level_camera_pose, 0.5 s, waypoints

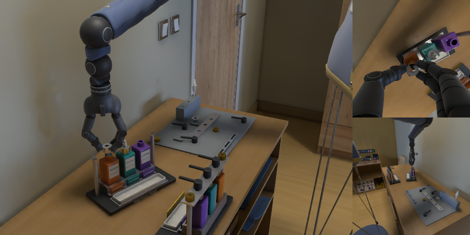R -217 653 1166, 1 100 1, 98 -2 17, 21, tips 0 -22 177, 15 21 178, -15 22 178. Base. Camera 841, 0 43 90, 100 -1 0
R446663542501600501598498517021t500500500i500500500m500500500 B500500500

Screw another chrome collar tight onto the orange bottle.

R446664542501600501599499517006t500511496i500491497m500490497
